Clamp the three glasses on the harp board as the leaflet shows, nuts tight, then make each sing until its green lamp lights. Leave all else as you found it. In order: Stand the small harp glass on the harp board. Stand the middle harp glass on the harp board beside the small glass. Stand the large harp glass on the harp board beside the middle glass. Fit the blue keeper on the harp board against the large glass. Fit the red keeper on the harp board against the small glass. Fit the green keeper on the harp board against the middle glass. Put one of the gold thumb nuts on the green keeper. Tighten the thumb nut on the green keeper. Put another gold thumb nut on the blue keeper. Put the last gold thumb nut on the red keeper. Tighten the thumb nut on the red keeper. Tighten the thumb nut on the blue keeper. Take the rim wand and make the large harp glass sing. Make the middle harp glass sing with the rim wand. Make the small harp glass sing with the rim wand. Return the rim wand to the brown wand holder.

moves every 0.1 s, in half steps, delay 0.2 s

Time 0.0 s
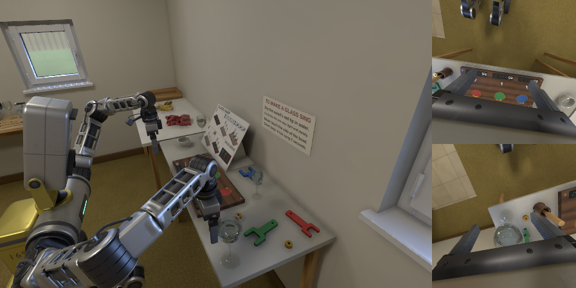C527 R486638380500600500469500595110e443595323 L425619480500600500469500595110e359581503

hold
R500498500 L500498500
R500490500e500490500 L500490500e500490500
R500478500e500478500 L500478500e500478500
R500468500e500468500 L500468500e500468500
R500462500e500462500 L500462500e500462500
R500452500e501456502 L500452500e502458499
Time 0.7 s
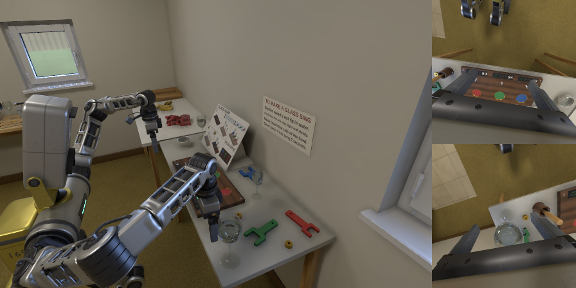C527 R486635380500600500469500595110e443592323 L425616480500600500469500595110e359579503

R500446500e499454503 L500446500e501454497
R500452500e499456503 L500454500e501456497
R500460500e500460500 L500460500e500458500
R500462500e500460500 L500460500e500458500
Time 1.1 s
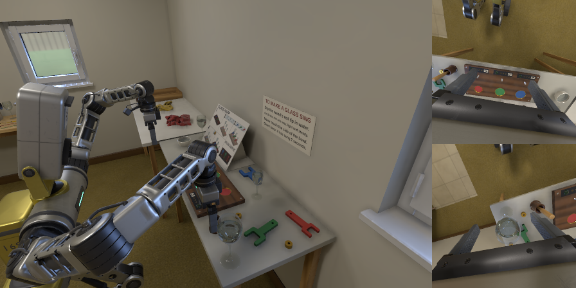C527 R486625380500600500469500595110e443583324 L425606480500600500469500595110e359570502

R500458500e500458500 L500458500e500458500
R500460500e500458500 L500460500e500460500
R500458500e500458500 L500458500e500460500
R500460500e500460500 L500460500e500460500
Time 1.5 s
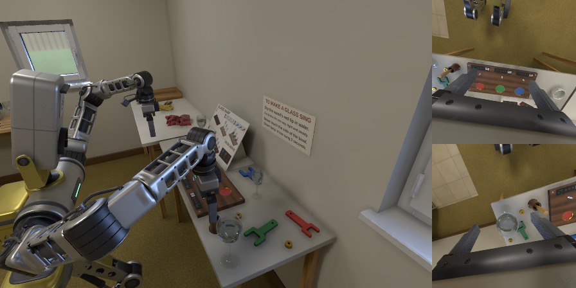C527 R486616380500600500469500595110e443575324 L425597480500600500469500595110e359561502

R500462500e500460500 L500462500e500460500
R500462500e500460500 L500460500e500460500
R500460500e500460500 L500460500e500460500
R500458500e500460500 L500460500e500460500
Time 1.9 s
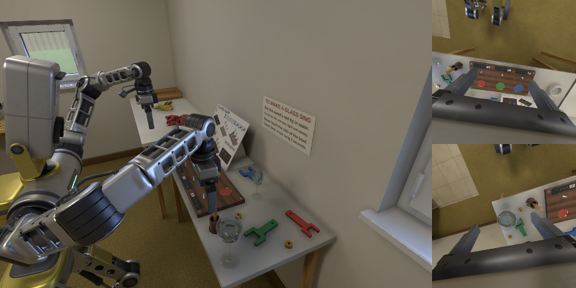C527 R486608380500600500469500595110e443566324 L425589480500600500469500595110e359552502

R500462500e502462499 L500462500e500460500
R500462500e502460499 L500462500e500460500
R500460500e500458500 L500458500e500460500
R500458500e500458500 L500460500e500460500
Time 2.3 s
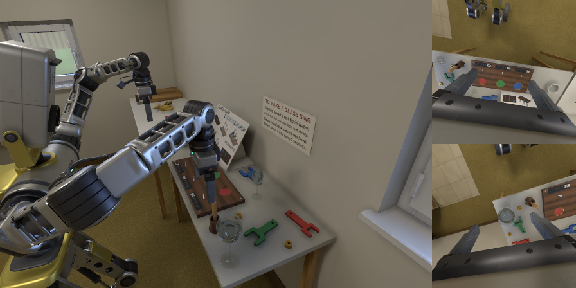C527 R486599380500600500469500595110e443557324 L425580480500600500469500595110e359544502

R500460500e500460500 L500462500e500460500
R500462500e500460500 L500462500e500460500
R500462500e500460500 L500460500e500460500
R500462500e502462499 L500462500e501460502
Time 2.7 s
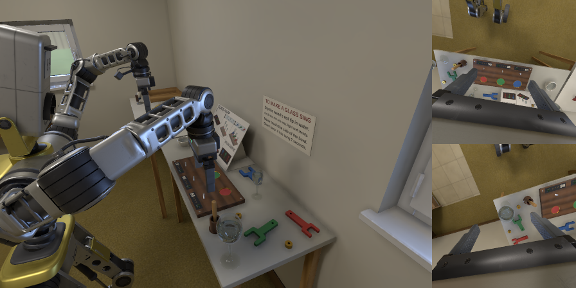C527 R486590380500600500469500595110e443549324 L425572480500600500469500595110e359535502

R500468500e501462497 L500468500e499462504
R500480500e501470497 L500480500e499470503
R500490500 L500490500
hold
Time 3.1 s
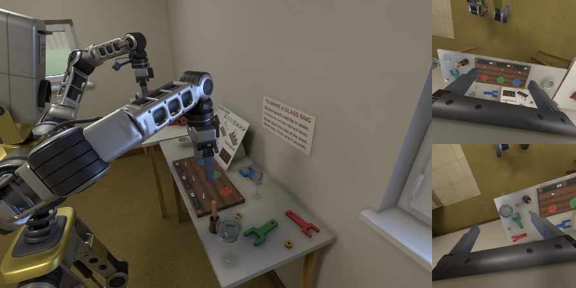C527 R486583380500600500469500595110e443540324 L425564480500600500469500595110e359527503

hold
hold
hold
hold
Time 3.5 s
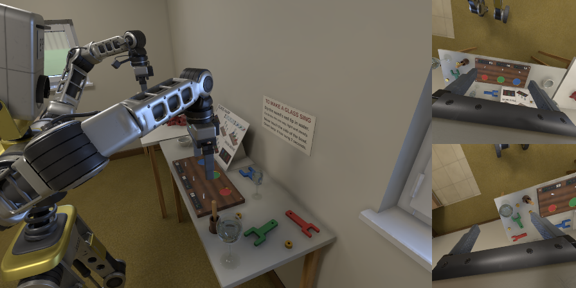C527 R486582380500600500469500595110e443538323 L425563480500600500469500595110e359525503

B500500504
B500500512
B500500524
R499500503 L499500503 B500500536
B500500547
